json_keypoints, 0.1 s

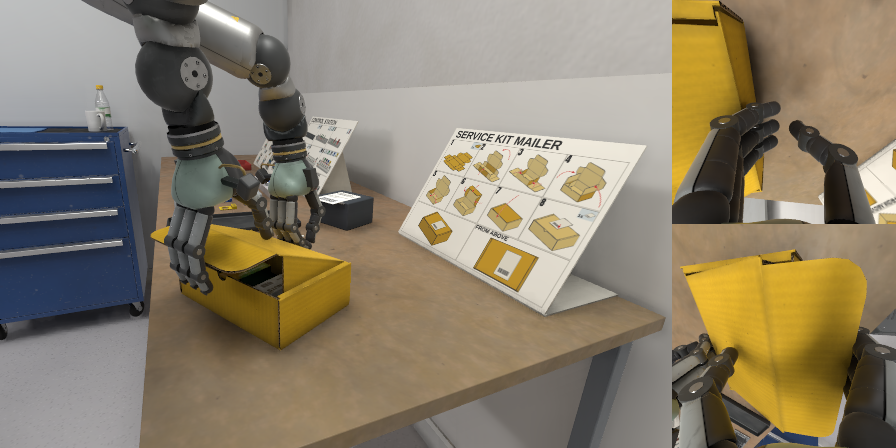R 521 -23 112, 26 1 -97, -97 -2 -26, 110, tips 0 -64 145, 23 64 146, 0 63 146, -23 64 147. L 705 14 74, 10 -12 -99, 99 -6 11, 10, tips 0 15 145, 23 -13 147, 0 -13 146, -23 -13 146. Base. Camera 235 -429 310, 75 59 -31, 62 -78 3
{"right": {"points": [490.1, -24.2, 227.8, 583.6, -21.9, 128.5, 458.0, -25.0, 95.2], "thumb": [0.0, -64.3, 145.1], "index": [23.0, 63.6, 146.5], "middle": [0.0, 63.4, 146.5], "ring": [-23.0, 63.7, 146.8]}, "left": {"points": [692.6, 27.6, 193.0, 720.2, 12.8, 76.2, 690.0, 14.7, 72.8], "thumb": [0.0, 15.2, 145.0], "index": [23.0, -13.2, 146.5], "middle": [0.0, -12.9, 146.5], "ring": [-23.0, -13.5, 146.3]}, "base": [0.0, 0.0, 0.000]}

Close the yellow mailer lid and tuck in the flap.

{"right": {"points": [507.8, -23.8, 235.0, 602.3, -21.5, 136.1, 475.6, -24.5, 102.1], "thumb": [0.0, -65.7, 145.0], "middle": [0.0, 63.5, 146.5], "ring": [-23.0, 63.8, 146.8]}, "left": {"points": [692.6, 27.6, 192.6, 720.3, 12.9, 75.8, 690.1, 14.8, 72.3], "thumb": [0.0, 15.1, 145.0], "index": [23.0, -13.4, 146.3], "middle": [0.0, -13.1, 147.2], "ring": [-23.0, -15.0, 147.1]}}
